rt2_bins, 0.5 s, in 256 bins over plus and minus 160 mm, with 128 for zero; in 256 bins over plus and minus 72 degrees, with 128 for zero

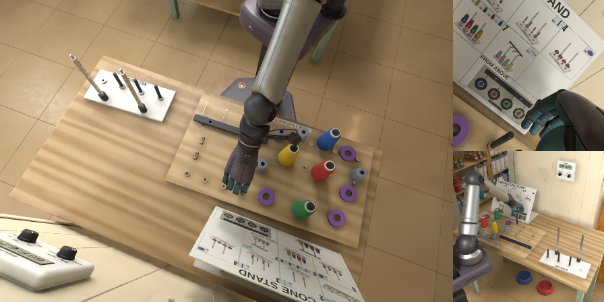R 589 297 134, 5 2 -100, 92 39 6, 28, tips 15 25 124, 21 69 126, 4 68 125, -13 69 122, -27 71 110. Base. Camera 764 361 871, -27 -20 -94, -65 76 2

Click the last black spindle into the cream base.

0 129 132 121 128 128 128 179 128 128 128 128 128 128 128 128 128 128 128 128 128 128 128 128 128 128
